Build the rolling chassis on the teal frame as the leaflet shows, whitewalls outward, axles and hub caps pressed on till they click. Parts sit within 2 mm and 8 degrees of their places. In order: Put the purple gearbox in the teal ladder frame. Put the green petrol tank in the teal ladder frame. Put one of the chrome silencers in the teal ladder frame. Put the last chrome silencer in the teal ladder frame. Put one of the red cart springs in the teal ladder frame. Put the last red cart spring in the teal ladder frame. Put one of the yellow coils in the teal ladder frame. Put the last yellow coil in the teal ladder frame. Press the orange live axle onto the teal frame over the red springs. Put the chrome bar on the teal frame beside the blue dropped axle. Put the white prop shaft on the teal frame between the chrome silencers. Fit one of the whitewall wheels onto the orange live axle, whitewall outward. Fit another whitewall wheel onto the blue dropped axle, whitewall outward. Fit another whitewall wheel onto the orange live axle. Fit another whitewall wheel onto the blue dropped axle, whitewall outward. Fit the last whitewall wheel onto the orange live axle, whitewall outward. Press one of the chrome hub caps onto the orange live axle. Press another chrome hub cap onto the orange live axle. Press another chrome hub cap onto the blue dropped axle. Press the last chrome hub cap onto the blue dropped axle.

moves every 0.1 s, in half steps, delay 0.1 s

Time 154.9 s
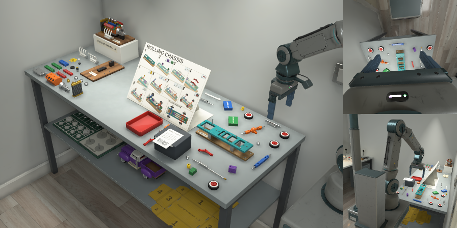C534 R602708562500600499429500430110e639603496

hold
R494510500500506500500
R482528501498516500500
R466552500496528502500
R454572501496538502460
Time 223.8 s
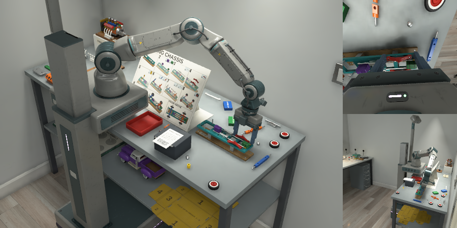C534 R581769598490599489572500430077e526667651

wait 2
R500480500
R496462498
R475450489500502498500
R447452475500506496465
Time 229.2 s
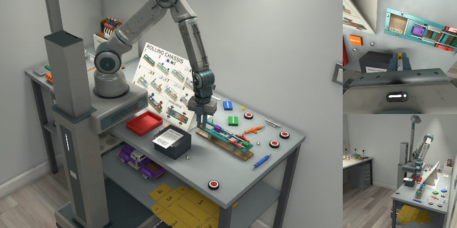C534 R538757610500600499593500465012e502629652

R519516547500476500500
R511522523
R504516508500498500500
hold
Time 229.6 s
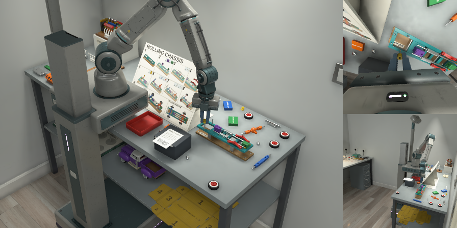C534 R541760616500600499597500475012e503630654

hold
hold
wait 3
R500504498502500500500
R500508496
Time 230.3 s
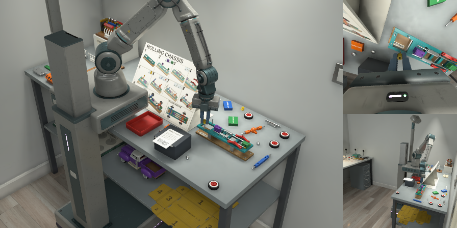C534 R541761616500600499597500475012e503630654

R502510496
R502510500
R500512502
R500516500
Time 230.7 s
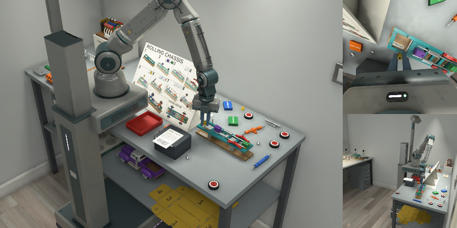C534 R541763616500600499597500475012e505632653

R500518500
R500520500
R500520500
R500518500
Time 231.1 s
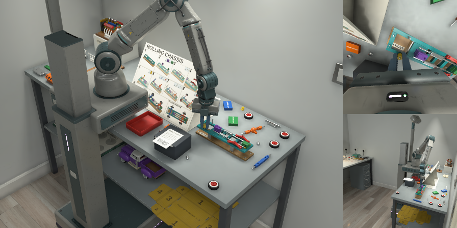C534 R541767616499600499597500475012e507634651

R500510500
hold
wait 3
R500502500500500500514
hold
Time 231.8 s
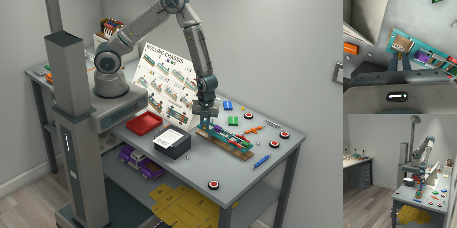C534 R541768616500600499597500475015e508635651

hold
hold
hold
hold
R500480500
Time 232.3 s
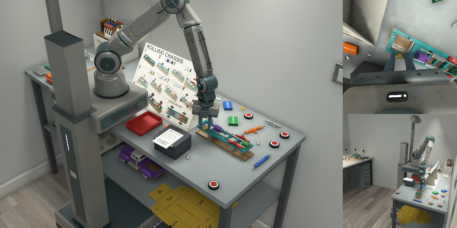C534 R541769616500600499597500475026e508635651

R502458504502500500500
R521450523508498500500
R541458548516494501516
R568474574526490499500
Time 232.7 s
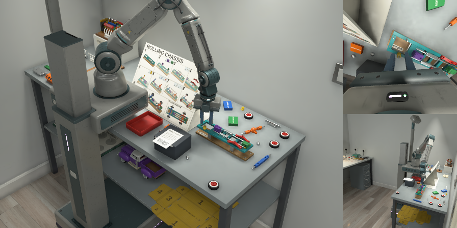C534 R545760621499600505597502477042e504631653

R583490593532486498500
R590502601534486496500
R592508605536488496500
R592514605536488496500
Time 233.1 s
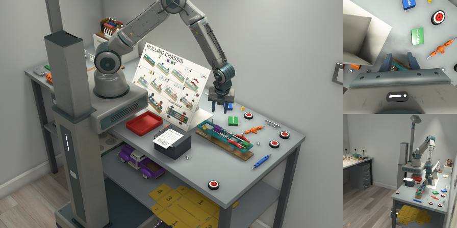C534 R563759642499596529599505487042e510637652

R590520601536488494500
R588526599536488494500
R585530595534490494500
R575530584530490494500
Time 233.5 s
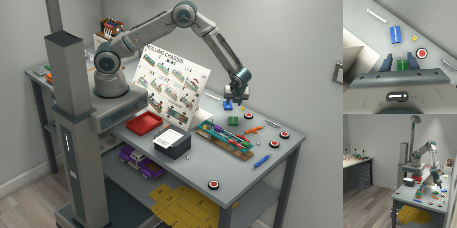C534 R581765663498586551600504497042e520652649

R562524570524492493500
R545518549518496493500
R528512532512498495500
R515506515
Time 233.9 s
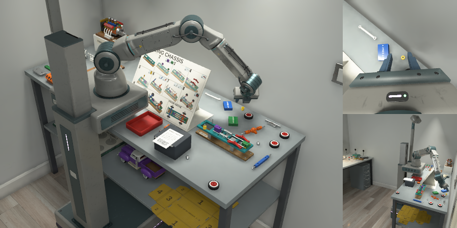C534 R590769674498578563600501501042e525664647

R506502506
hold
hold
hold
hold
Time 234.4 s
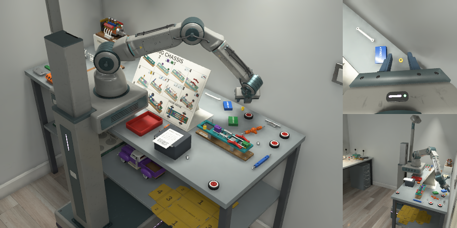C534 R591769675499577563600501501042e525665647

hold
R500516500
R500532500
R500542500
R502542500
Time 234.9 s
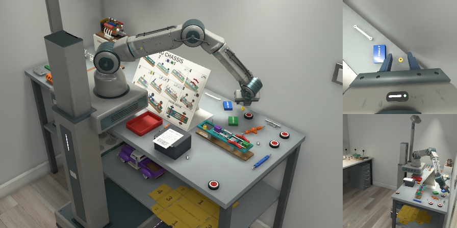C534 R591774675499578563600501501042e527669647

R502536500
R500526500
R500512500
hold
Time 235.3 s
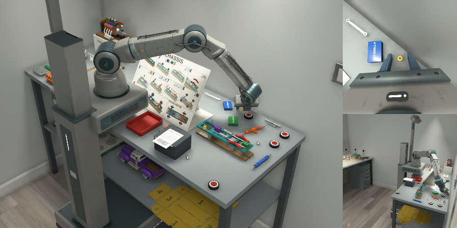C534 R591780675499577563600501501042e528673646

hold
R500500500500500500467
hold
hold
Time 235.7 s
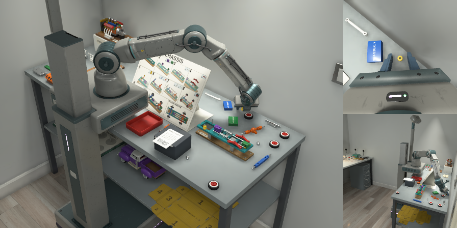C534 R591780675499577563600501501012e528673646

hold
hold
R500500500500500500496
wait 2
R498478500
R492458494500496500500
R472448470498486500500
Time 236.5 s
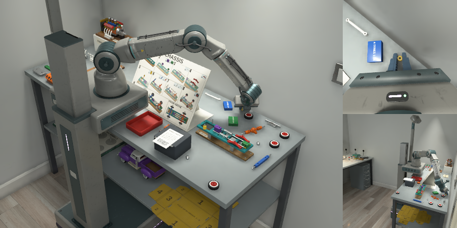C534 R591777675499577563600501501012e527670646

R447456443496474500500
R426460420496462500500
R413464407496454500500
R408466401498450502500
